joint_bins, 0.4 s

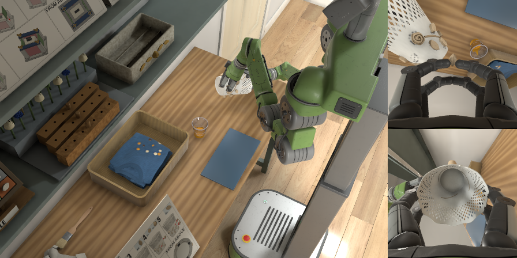R joints 50 -11 42 28 140 -136 100, 437 -246 161, 57 81 14, 24 0 -97, 112, tips 18 -64 147, 18 64 147, -18 64 147, -18 -62 147. L joints -47 -9 75 45 25 -123 9, 468 -108 241, 34 7 -94, -23 97 -1, 7, tips 18 12 131, 18 -11 131, -18 -6 130, -18 6 130. Torso joints 820. Base. Camera -22 1138 1606, 28 -55 -78, -87 -49 3

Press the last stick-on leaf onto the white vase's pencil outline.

128 127 129 129 128 128 128 196 128 128 128 128 128 128 128 128 128 128 128 128 123 184 89 105 125 156 59 0 128 126 127 128 131 126 128 130 126 128 126 126 128 128 128 128
